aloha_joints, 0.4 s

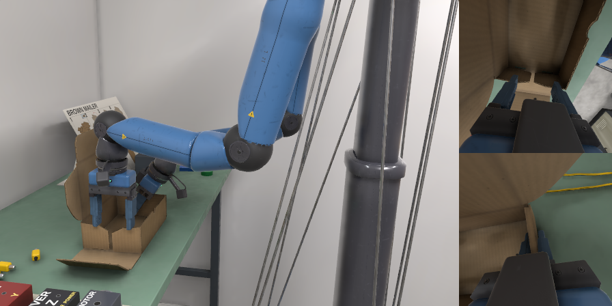R joints -23 -2 85 -16 -52 27, 505 -87 24, 56 0 -83, 3 -100 2, 14. L joints -13 7 90 0 -97 -76, 470 127 78, 1 1 -100, -100 -2 -1, 71. Torso joints 824. Base. Camera 73 984 478, 14 -96 -24, -99 -16 3
[-0.224, 0.129, 1.576, -0.007, -1.699, -1.330, 0.76, -0.397, -0.043, 1.487, -0.273, -0.910, 0.467, 0.14, 0.824, 0.000, 0.000, 0.000]

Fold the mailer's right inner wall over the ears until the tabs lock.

[-0.222, 0.127, 1.545, -0.004, -1.674, -1.334, 0.77, -0.407, -0.049, 1.503, -0.304, -0.914, 0.492, 0.04, 0.822, 0.000, 0.000, 0.001]
